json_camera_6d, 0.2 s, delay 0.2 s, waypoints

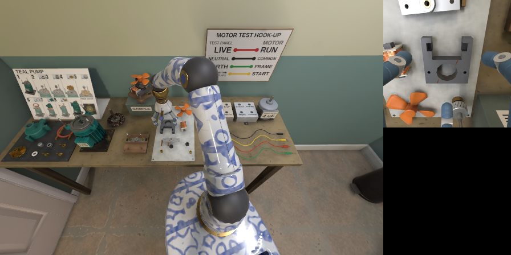R -143 -44 863, 0 60 80, -87 -39 30, 100, tips 0 -58 147, 50 29 147, -50 29 147. Camera 1549, 0 -60 -80
{"arm": {"position": [-0.143, -0.044, 0.863], "rotation": [-0.493, 0.695, -0.524, -0.870, -0.394, 0.295], "gripper": 0.100, "thumb": [0.000, -0.058, 0.147], "index": [0.050, 0.029, 0.147], "middle": [-0.050, 0.029, 0.147]}}

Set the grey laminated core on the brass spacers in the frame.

{"arm": {"position": [-0.143, -0.041, 0.868], "rotation": [-0.493, 0.696, -0.522, -0.870, -0.395, 0.295], "gripper": 0.114, "thumb": [0.000, -0.065, 0.147], "index": [0.056, 0.033, 0.147], "middle": [-0.057, 0.032, 0.147]}}
